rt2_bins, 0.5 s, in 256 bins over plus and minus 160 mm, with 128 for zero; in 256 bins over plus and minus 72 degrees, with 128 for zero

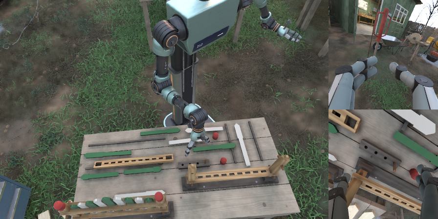R 427 -307 179, 20 -14 -97, -2 99 -14, 126, tips 0 -75 146, 12 74 147, -12 74 147. L 225 742 258, 94 28 -19, 32 -91 24, 24, tips 0 21 146, 12 -20 147, -12 -20 146. Base. Camera 799 -676 1323, -50 26 -82, 56 83 -8

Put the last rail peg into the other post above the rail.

0 131 129 125 133 130 101 52 128 141 128 128 114 128 128 114 128 128 128 128 128 128 128 205 128 128 128 128 128 128 128 128 128 128 128 128
